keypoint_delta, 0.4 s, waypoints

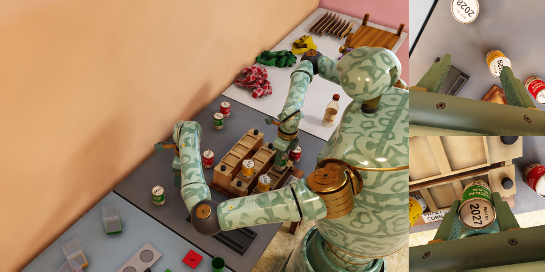R 306 1035 954, 0 100 0, 58 0 81, 44. L -66 1008 845, -13 99 3, 23 0 97, 73. Base. Camera 1142, 1 70 72, 100 -2 0

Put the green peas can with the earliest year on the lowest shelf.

R499517501507499505497500490 L500500500
